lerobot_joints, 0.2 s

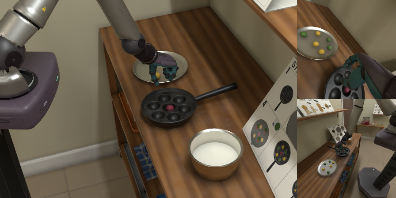R joints -49 56 -9 107 -15 -20 20, 433 351 95, 0 0 -100, 74 67 0, 37, tips 15 20 124, 24 72 126, 6 73 125, -10 41 60, -22 40 54. Torso joints 821. Camera 619 -1037 1120, -14 77 -62, 99 12 -7
{"j1.pos": -49.1, "j2.pos": 55.8, "j3.pos": -9.3, "j4.pos": 106.6, "j5.pos": -15.3, "j6.pos": -20.0, "j7.pos": 20.4, "grip.pos": 39, "thumb_x.pos": 14.5, "thumb_y.pos": 20.4, "thumb_z.pos": 124.0, "index_x.pos": 24.1, "index_y.pos": 72.2, "index_z.pos": 125.8, "middle_x.pos": 6.0, "middle_y.pos": 72.8, "middle_z.pos": 124.8, "ring_x.pos": -9.6, "ring_y.pos": 41.4, "ring_z.pos": 60.1, "little_x.pos": -21.9, "little_y.pos": 40.0, "little_z.pos": 54.3, "t1.pos": 821.5}

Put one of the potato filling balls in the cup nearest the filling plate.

{"j1.pos": -53.7, "j2.pos": 58.5, "j3.pos": -6.0, "j4.pos": 98.6, "j5.pos": -17.1, "j6.pos": -14.7, "j7.pos": 19.6, "grip.pos": 40, "thumb_x.pos": 14.6, "thumb_y.pos": 20.5, "thumb_z.pos": 123.9, "index_x.pos": 24.1, "index_y.pos": 73.3, "index_z.pos": 124.8, "middle_x.pos": 6.0, "middle_y.pos": 73.5, "middle_z.pos": 124.7, "ring_x.pos": -9.7, "ring_y.pos": 41.3, "ring_z.pos": 61.3, "little_x.pos": -21.9, "little_y.pos": 40.0, "little_z.pos": 56.3, "t1.pos": 821.0}
